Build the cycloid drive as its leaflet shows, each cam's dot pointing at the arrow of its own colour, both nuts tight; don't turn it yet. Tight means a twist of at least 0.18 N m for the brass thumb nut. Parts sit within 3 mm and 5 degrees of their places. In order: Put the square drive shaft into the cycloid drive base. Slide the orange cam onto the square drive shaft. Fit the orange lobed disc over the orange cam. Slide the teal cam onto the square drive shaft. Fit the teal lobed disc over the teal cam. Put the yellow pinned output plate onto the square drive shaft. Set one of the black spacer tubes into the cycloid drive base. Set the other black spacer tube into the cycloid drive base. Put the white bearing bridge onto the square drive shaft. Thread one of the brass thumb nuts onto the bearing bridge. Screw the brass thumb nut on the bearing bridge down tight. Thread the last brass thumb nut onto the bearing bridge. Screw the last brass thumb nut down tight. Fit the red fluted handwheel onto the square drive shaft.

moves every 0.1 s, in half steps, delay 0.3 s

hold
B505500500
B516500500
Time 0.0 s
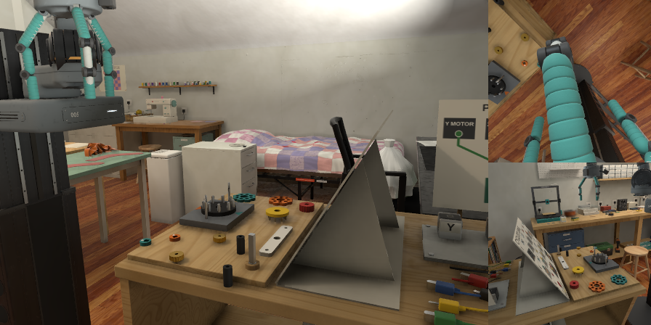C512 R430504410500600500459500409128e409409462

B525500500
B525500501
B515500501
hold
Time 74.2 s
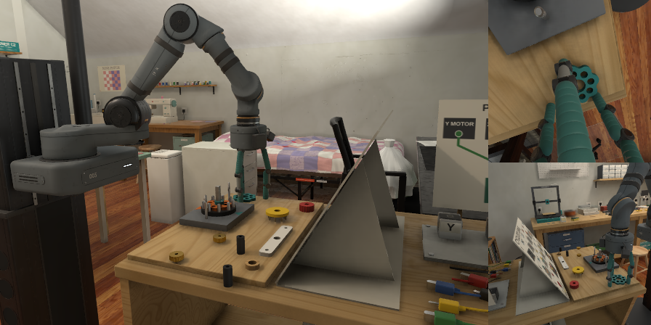C512 R503577504500600500400500505075e462460508

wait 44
R500490500
R500478500
R500462500
R500450498
R497442490
R491438479
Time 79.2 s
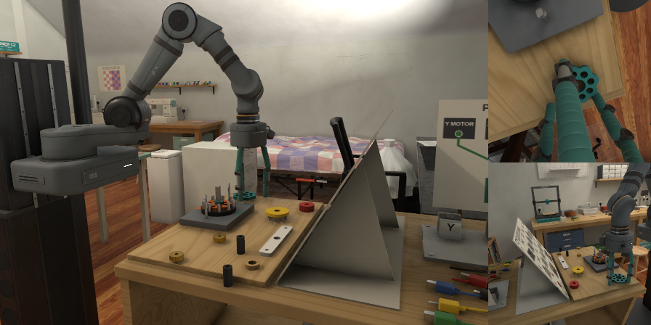C512 R503573504500600500400500505075e459458508

R483438459
R474444440
R469458428
R467474421e474490470
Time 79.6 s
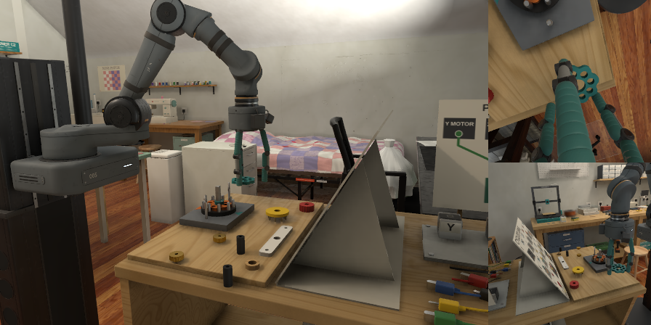C512 R502560501501600500400501505075e451453506

R468494420
R467508421
R469514426
R473512434
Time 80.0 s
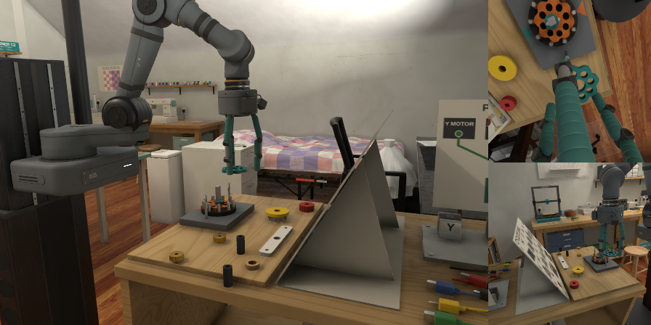C512 R495552485501600500400501505075e444450499

R479508454
R488506471
R495504488
hold
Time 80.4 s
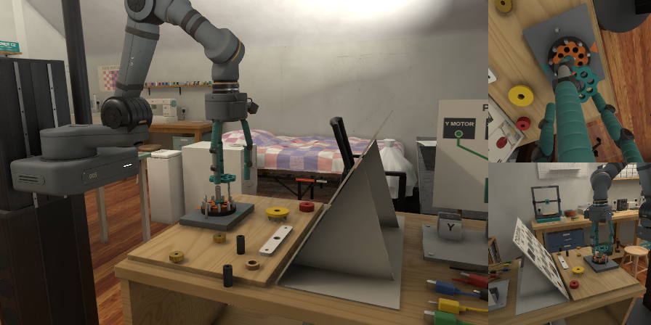C512 R488555470500600500400500505075e443450491

hold
hold
R500502500
R500508500
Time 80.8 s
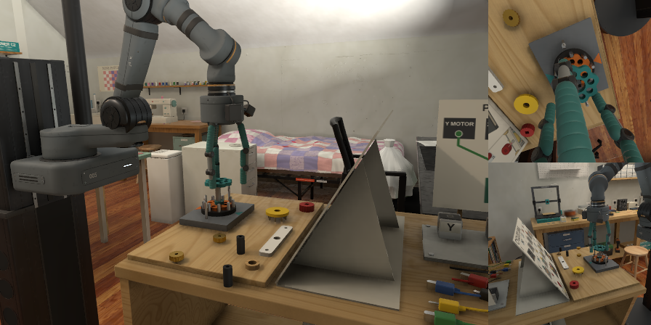C512 R487555467500600500400500505075e443450491

R500514500
R500518500
R500522500
R500524500
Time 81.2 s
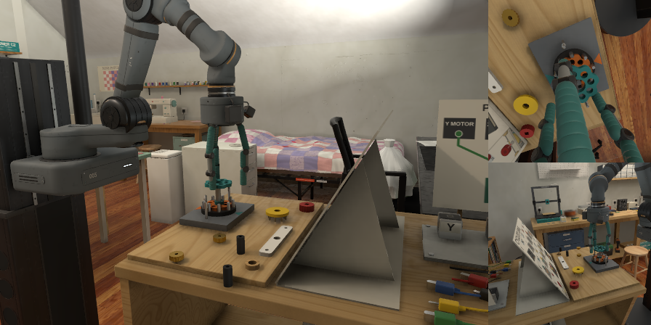C512 R487557467500600500400500505075e444451490

R500522500
R500520500
R500514500
R500510500
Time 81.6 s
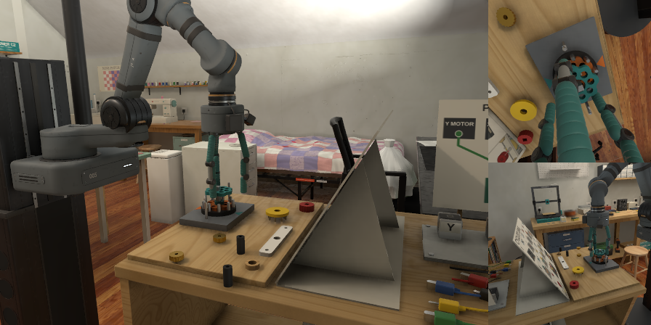C512 R487562467500600500400500505075e446452489

hold
hold
hold
R498502500498500496500
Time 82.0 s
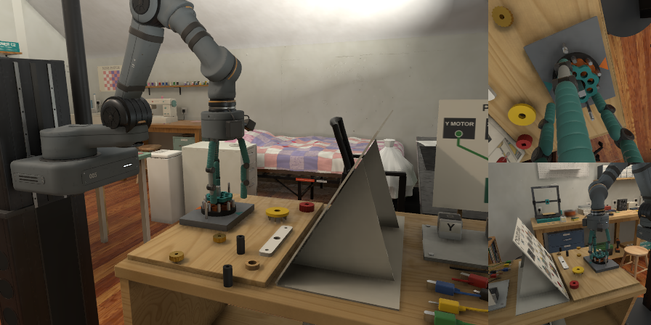C512 R487564467500600500400500505075e448453489

R498504498499502490500
R498502500499502490500
R498502500501500492500
hold
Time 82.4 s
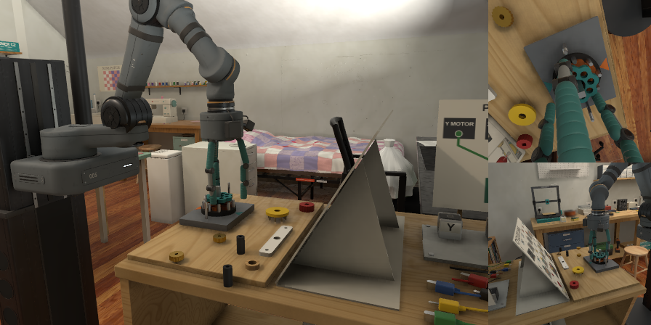C512 R487565467503600499400503506075e446452489

R500504500500500498500
hold
hold
R502500500
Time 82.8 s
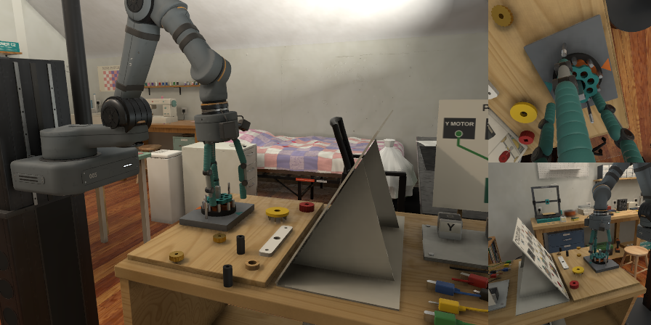C512 R487566467508600499400508506075e444451489

hold
R502502500500500504500
R502504498499500508500
R502504498501500510500
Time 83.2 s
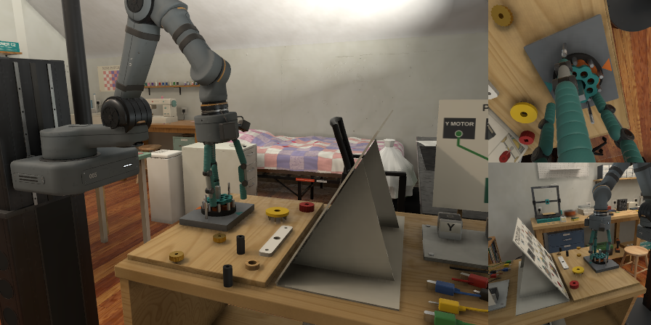C512 R487566467508600499400508506075e444451489

R500502498501500510500
R500502498
hold
hold
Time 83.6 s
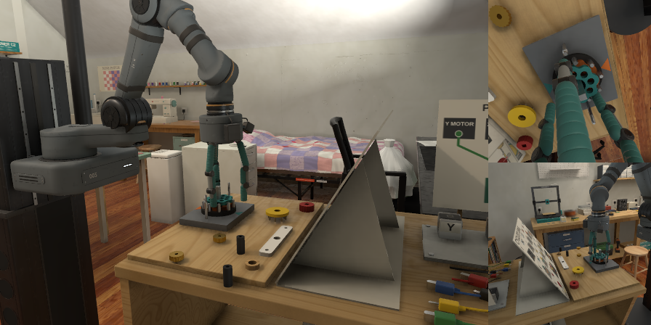C512 R487566467500600500400500506075e448453488

R500502500
R500506500
R500508500
R500506500
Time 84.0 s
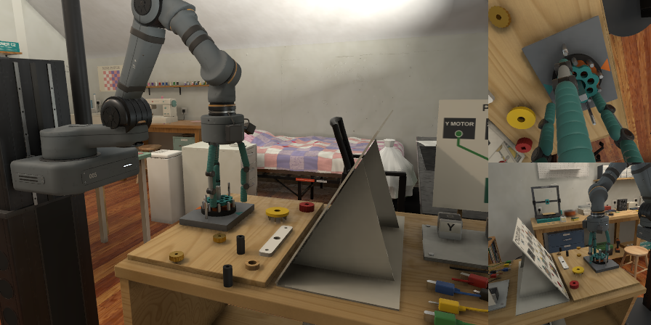C512 R487567467500600500400500506075e449453488

hold
R500502500
hold
hold
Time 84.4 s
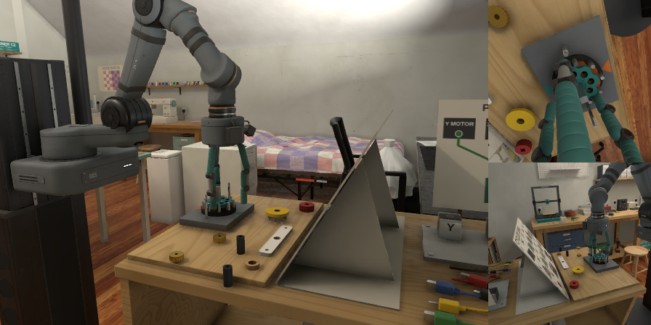C512 R487568467500600500400500506075e449454488

R500500500500500500510
R500500500500500500506
hold
hold
hold
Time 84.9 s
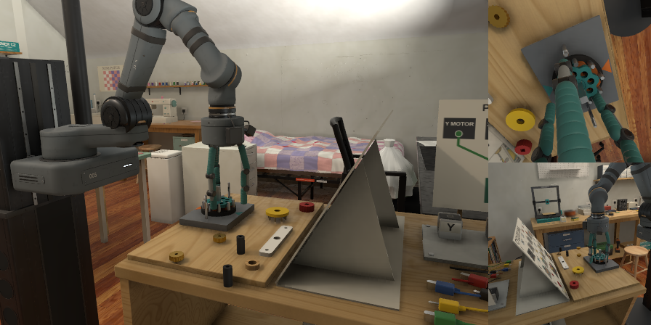C512 R487568467500600500400500506076e449454488

hold
R500490500
R500480500
R504466500500498500500
R512456499500496500494
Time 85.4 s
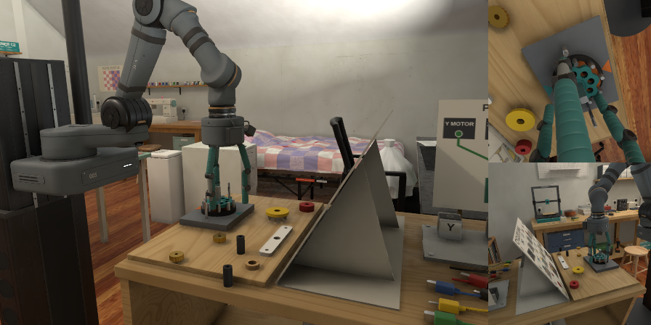C512 R487568467500600500400500506081e449453488

R530454496500490500500
R551458494500484500487
R567478491500478500500
R577500489500474500495
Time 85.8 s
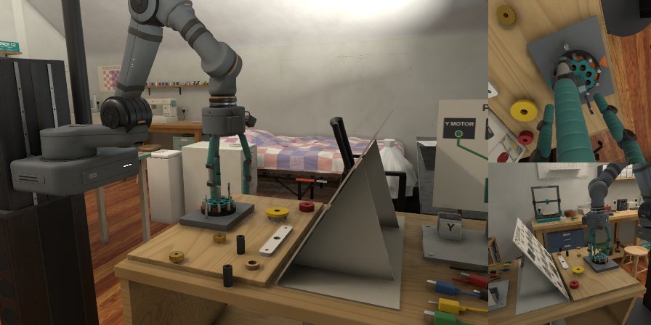C512 R489559467500600500400500503079e446452489

R579522488500474500500
R579534490500474500500
R569540491500478498500
R555538492500482496500
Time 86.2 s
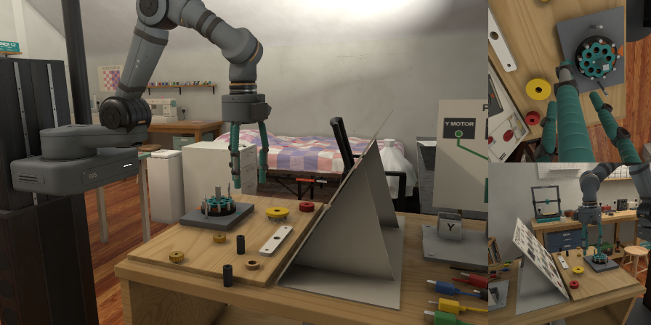C512 R504556465500600499401499486064e457457485

R532530496500488496500
R514520497
R506510498
hold
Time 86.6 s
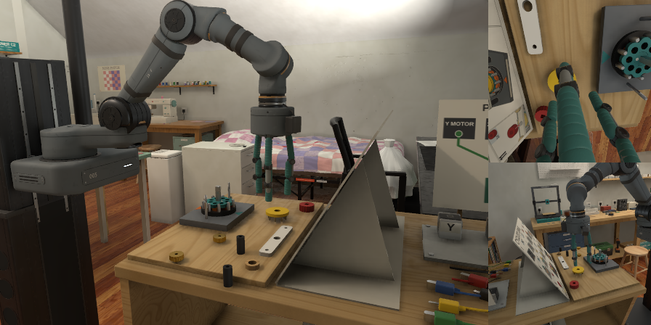C512 R517564463499600500404499471064e468466482

hold
hold
R500504500
R500508500
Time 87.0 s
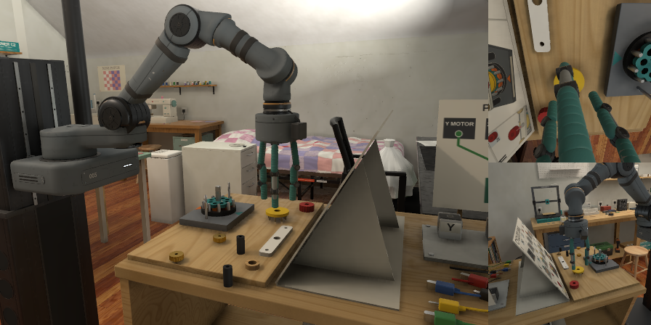C512 R519566463500600500405500470064e469466481

R500514500
R500518500
R500518500
R500518500
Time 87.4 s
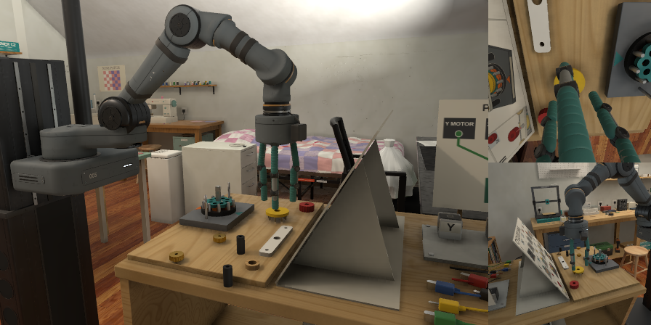C512 R519568463500600500405500470064e469467481

R500514500
R500510500
hold
hold
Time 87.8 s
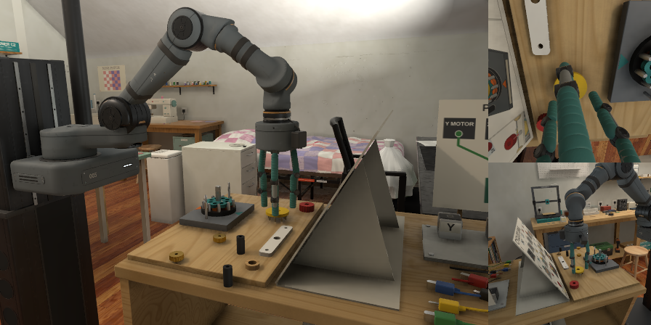C512 R519572463500600500405500470064e470468481

R500500500
hold
R500500500500500500484
hold
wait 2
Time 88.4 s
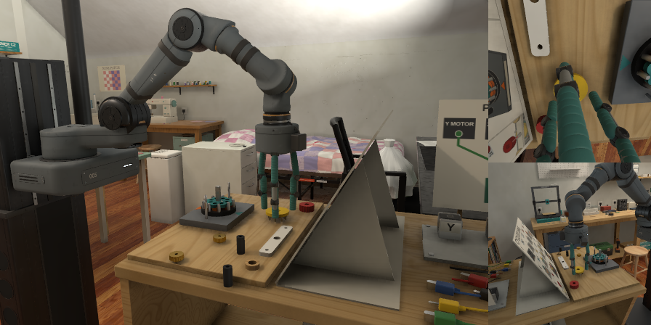C512 R519572463500600500405500470063e471468481

hold
hold
R500500500500500500495
hold
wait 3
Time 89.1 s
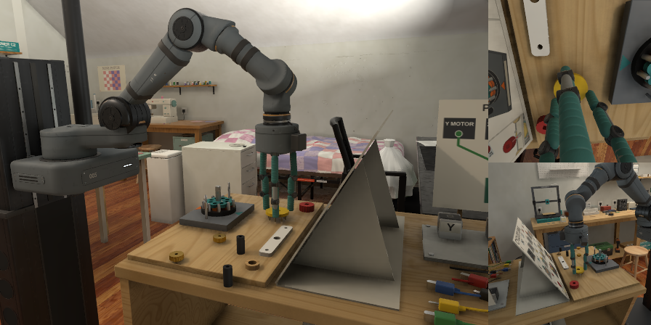C512 R519572463500600500405500470052e471468481

R498490500
R494478500
R482464503
R466454506500502502500
R445444508500504502500
R429438509500506502500
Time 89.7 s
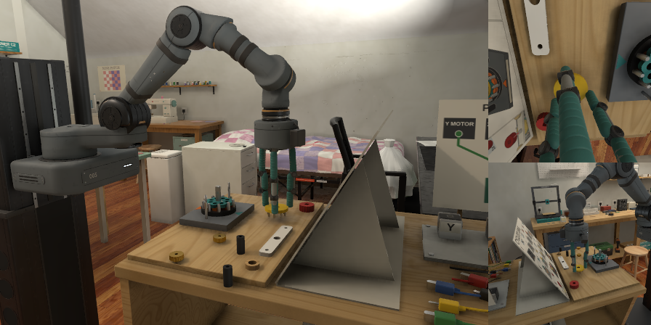C512 R517568463501600500405501470052e468465482

R421438510502506502500
R419444510502504502500
R421456508500504504500
R423470509500506504500
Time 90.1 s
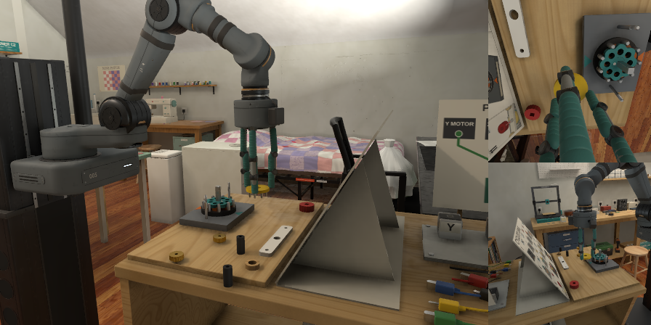C512 R503554465501600500404501474052e453455486

R437492510
R453510507502504502500
R474522502
R492526499
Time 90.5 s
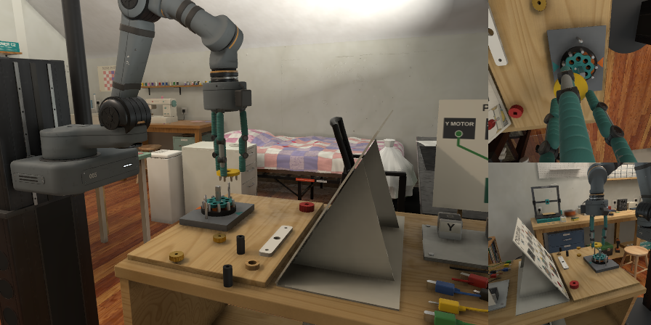C512 R487548467501600499403501477052e438449491

R498524500
R500516502
R500508502
R500502500
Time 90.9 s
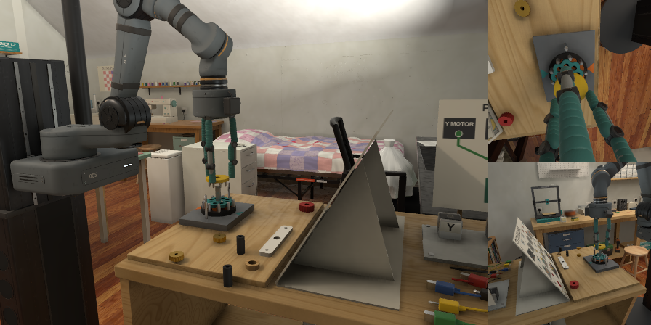C512 R483553468500600500402500478052e438449490

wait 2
R500502500
R500504500
R500508500
R500510500498498500500
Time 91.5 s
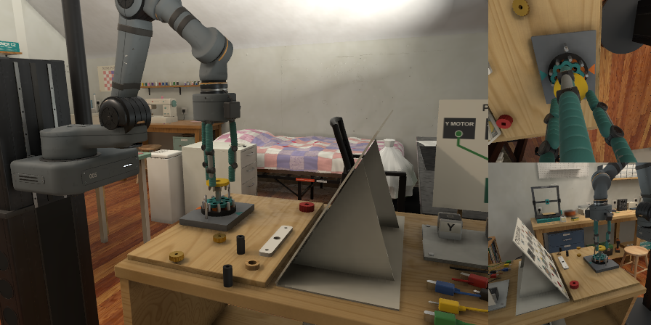C512 R483554468501600500402501478052e438449490

R500508500
R500504500500500500500
hold
hold
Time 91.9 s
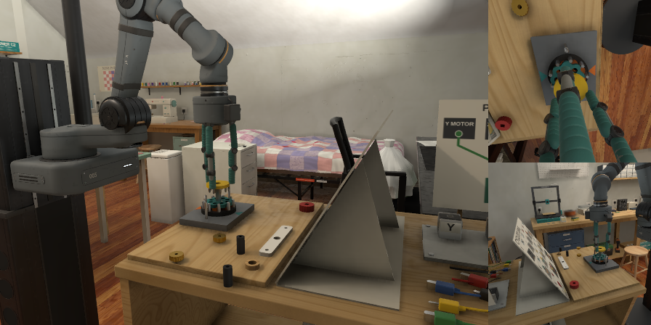C512 R483556468500600499403500477052e439449490

R500500500
hold
hold
R500504500
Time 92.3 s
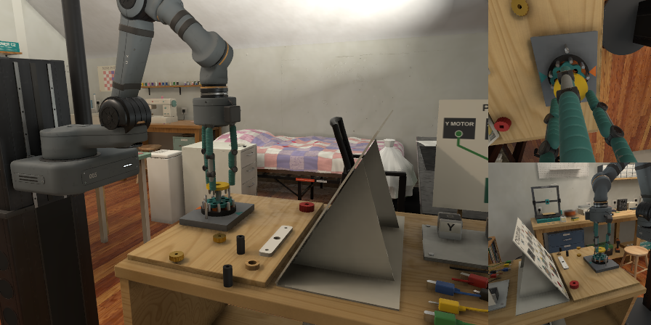C512 R483556468500600500403500478052e439449490

R500508500
R500512500
R498516500
R498518500
R500516500
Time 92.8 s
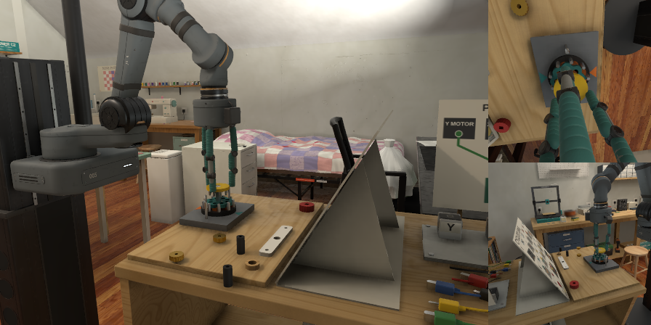C512 R483558468500600500403500478052e440449490

R502512500
R500510500
hold
hold
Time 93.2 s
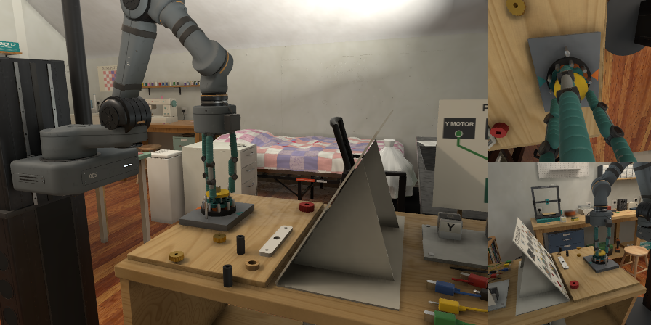C512 R483562468500600500403500477052e442450489

hold
R500502500
R500506500500502500500
R500510500
R500510500
